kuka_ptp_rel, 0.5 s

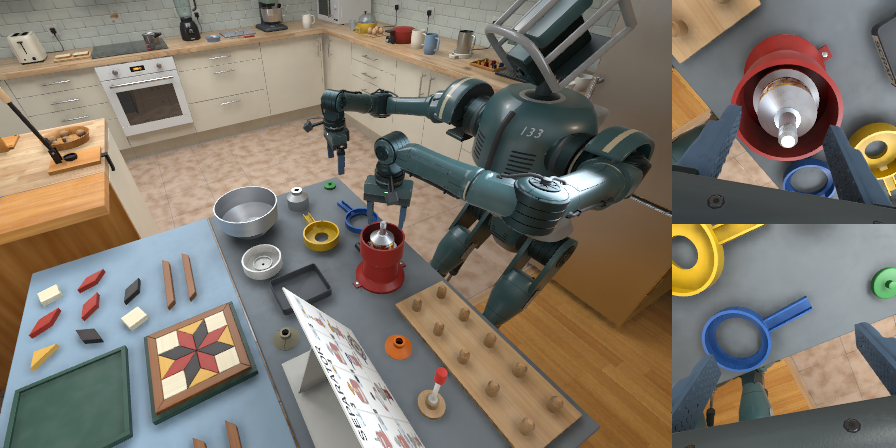R joints 47 71 -31 108 83 -110 40, 400 -402 212, 1 0 -100, -20 -98 0, 110. L joints 98 7 -90 83 -82 91 -59, 449 -40 226, 0 -1 -100, 71 -71 1, 68. Torso joints 364. Base. Camera 863 500 779, -35 -69 -64, -88 48 -4

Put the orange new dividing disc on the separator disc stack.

R: PTP_REL {A1 -0.06, A2 0.06, A3 0.02, A4 0.00, A5 0.03, A6 0.07, A7 -0.04}
L: PTP_REL {A1 -4.80, A2 11.71, A3 -3.11, A4 2.96, A5 -4.57, A6 -3.76, A7 -9.01}
L: GRIP(43.9)
